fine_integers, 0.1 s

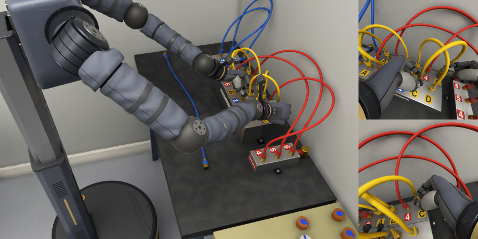R 709 -227 1006, 43 62 -66, 82 -58 0, 1, tips 15 36 124, 16 57 126, 6 46 63, -10 43 56, -22 42 51. L 650 -130 1006, 28 -65 -71, -91 -42 3, 1, tips 15 -35 124, 17 -57 126, 7 -44 66, -10 -42 59, -21 -41 53. Base. Camera 9 -914 1888, 28 63 -72, 91 -41 0
70914,-22687,100578,-22683,-11728,-10317,57,1483,3579,12424,1590,5716,12557,641,4555,6255,-993,4252,5623,-2192,4192,5114,65020,-13022,100581,21662,-13658,8721,82,1490,-3494,12425,1661,-5703,12578,669,-4447,6610,-997,-4167,5866,-2132,-4064,5304,0,0,0

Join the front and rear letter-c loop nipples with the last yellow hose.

70901,-22750,100290,-23093,-11948,-9782,0,1615,4751,12031,1784,4541,12159,638,4552,6237,-1002,4238,5681,-2119,4111,5201,65016,-13016,100231,21832,-13694,8380,0,1583,-4105,12249,1745,-5039,12377,668,-4449,6627,-1013,-4198,5826,-2097,-4066,5314,-3,0,-1
